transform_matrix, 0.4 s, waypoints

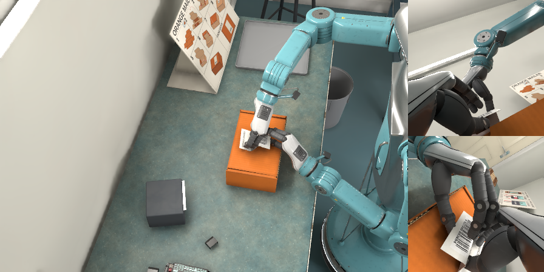R 548 85 900, 32 3 -95, 1 100 4, 28, tips 14 26 124, 20 69 125, 4 69 125. L 499 77 917, 86 -43 -28, -31 0 -95, 19, tips 15 -28 125, 19 -61 125, 5 -62 125. Base. Camera 429 959 2114, 18 -57 -80, -97 -24 -5
right matrix: -0.947 0.008 0.320 0.548 0.019 0.999 0.032 0.085 -0.319 0.036 -0.947 0.900; gripper: 0.028; thumb: 0.014 0.026 0.124; index: 0.020 0.069 0.125; middle: 0.004 0.069 0.125
left matrix: -0.405 -0.308 0.861 0.499 -0.905 0.001 -0.425 0.077 0.130 -0.951 -0.279 0.917; gripper: 0.019; thumb: 0.015 -0.028 0.125; index: 0.019 -0.061 0.125; middle: 0.005 -0.062 0.125
base: 0.000 0.000 0.000

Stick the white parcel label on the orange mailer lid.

right matrix: -0.951 0.004 0.310 0.545 0.010 1.000 0.017 0.083 -0.310 0.019 -0.951 0.890; gripper: 0.024; thumb: 0.015 0.028 0.123; index: 0.021 0.066 0.125
left matrix: -0.405 -0.309 0.861 0.458 -0.905 0.001 -0.426 0.080 0.131 -0.951 -0.280 0.917; index: 0.020 -0.062 0.126; middle: 0.005 -0.062 0.126
